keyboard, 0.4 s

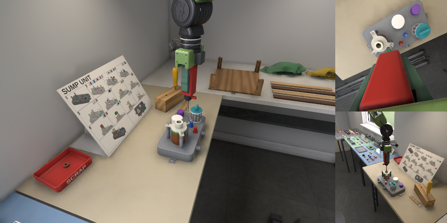R 68 294 618, 0 100 0, 53 0 85, 41. Camera 546, -1 53 85, 100 2 0

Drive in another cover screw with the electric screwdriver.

> a18 r24 s49 e3 x10
